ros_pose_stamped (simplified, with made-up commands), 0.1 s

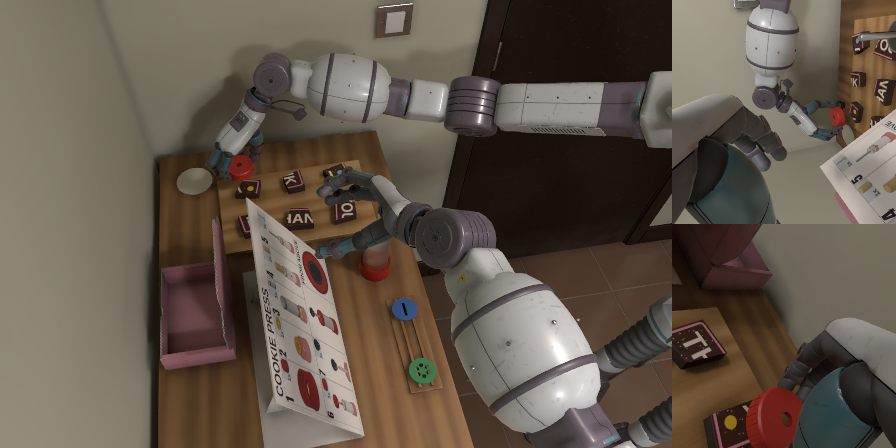R 901 -599 960, 9 -15 -98, 86 51 0, 60, tips 21 18 153, 30 100 155, 6 97 155. L 751 -171 1246, 84 -22 -50, 25 97 0, 92, tips 21 -2 154, 30 -114 155, 5 -114 154. Base. Camera 844 412 2022, -11 -59 -80, -98 18 0
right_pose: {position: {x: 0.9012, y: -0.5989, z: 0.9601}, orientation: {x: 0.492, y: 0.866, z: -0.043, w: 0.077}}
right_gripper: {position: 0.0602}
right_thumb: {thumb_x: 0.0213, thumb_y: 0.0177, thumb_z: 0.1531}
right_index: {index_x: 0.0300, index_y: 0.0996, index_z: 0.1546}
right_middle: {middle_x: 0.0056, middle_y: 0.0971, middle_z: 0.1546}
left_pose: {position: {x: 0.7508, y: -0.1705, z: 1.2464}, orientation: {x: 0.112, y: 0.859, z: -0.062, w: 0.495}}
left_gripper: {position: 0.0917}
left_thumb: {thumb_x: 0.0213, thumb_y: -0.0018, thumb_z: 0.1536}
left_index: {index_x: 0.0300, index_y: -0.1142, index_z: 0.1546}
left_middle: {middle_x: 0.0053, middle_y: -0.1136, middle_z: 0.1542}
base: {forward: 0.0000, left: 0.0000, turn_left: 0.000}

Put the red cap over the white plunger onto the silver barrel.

right_pose: {position: {x: 0.8892, y: -0.5880, z: 0.9683}, orientation: {x: 0.493, y: 0.866, z: -0.043, w: 0.078}}
right_gripper: {position: 0.0454}
right_thumb: {thumb_x: 0.0232, thumb_y: 0.0419, thumb_z: 0.1492}
right_index: {index_x: 0.0292, index_y: 0.0826, index_z: 0.1526}
right_middle: {middle_x: 0.0055, middle_y: 0.0895, middle_z: 0.1531}
left_pose: {position: {x: 0.7395, y: -0.1748, z: 1.2331}, orientation: {x: 0.118, y: 0.859, z: -0.066, w: 0.495}}
left_gripper: {position: 0.0921}
left_thumb: {thumb_x: 0.0214, thumb_y: -0.0012, thumb_z: 0.1536}
left_index: {index_x: 0.0300, index_y: -0.1138, index_z: 0.1546}
left_middle: {middle_x: 0.0054, middle_y: -0.1138, middle_z: 0.1542}
base: {forward: -0.0002, left: 0.0001, turn_left: 0.000}
